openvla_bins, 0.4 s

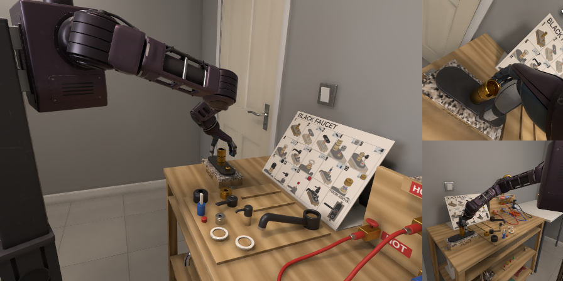R 42 54 1035, -4 95 32, 93 -8 35, 72, tips 13 -3 105, 18 82 105, 3 82 105, -11 82 102, -24 82 89. Base. Camera 474, 3 -95 -31

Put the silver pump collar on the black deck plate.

127 112 81 128 128 128 229 128 128 128 128 128 128 128 128 128 128 128 128 128 128 128 128 128 128
